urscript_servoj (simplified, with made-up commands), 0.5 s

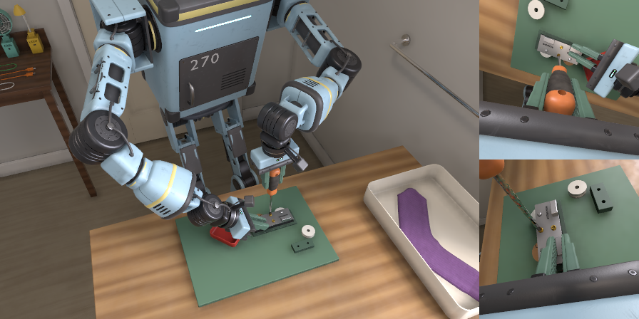R joints 97 33 -129 86 2 16 -112, 489 -89 46, 15 75 -65, 98 -20 0, 10. L joints 90 2 -79 77 -108 97 69, 468 -50 189, -2 1 -100, -8 -100 -1, 32. Torso joints 481. Base. Camera 993 -451 942, -61 35 -72, 51 86 -1
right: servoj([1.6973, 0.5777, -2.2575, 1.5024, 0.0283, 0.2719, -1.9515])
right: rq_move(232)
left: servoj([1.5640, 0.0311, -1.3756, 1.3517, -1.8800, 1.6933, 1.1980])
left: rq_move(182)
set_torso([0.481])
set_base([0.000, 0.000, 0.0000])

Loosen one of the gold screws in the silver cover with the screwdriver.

right: servoj([1.6971, 0.5776, -2.2573, 1.5026, 0.0286, 0.2708, -1.9513])
right: rq_move(255)
left: servoj([1.6297, 0.0476, -1.4679, 1.3617, -1.7971, 1.6199, 0.0257])
left: rq_move(255)
